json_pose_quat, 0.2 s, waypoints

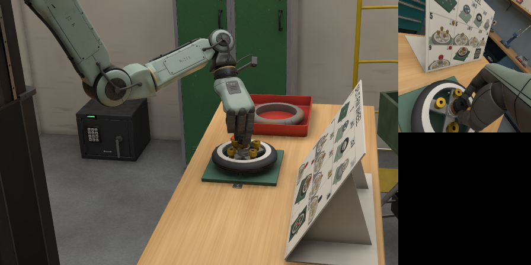R 429 350 92, 0 -1 -100, 67 -74 1, 9, tips 14 36 148, 22 75 149, 9 53 78, -13 51 69. Camera 1049 -1081 804, -42 81 -41, 89 45 -5
{"arm": {"position": [0.429, 0.350, 0.092], "rotation": [0.004, 0.933, 0.359, 0.001], "gripper": 0.009, "thumb": [0.014, 0.036, 0.148], "index": [0.022, 0.075, 0.149], "middle": [0.009, 0.053, 0.078], "ring": [-0.013, 0.051, 0.069]}}

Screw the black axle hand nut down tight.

{"arm": {"position": [0.431, 0.354, 0.092], "rotation": [0.001, 0.934, 0.358, 0.000], "gripper": 0.007, "thumb": [0.014, 0.035, 0.148], "index": [0.021, 0.075, 0.149], "middle": [0.009, 0.053, 0.079], "ring": [-0.013, 0.051, 0.070]}}
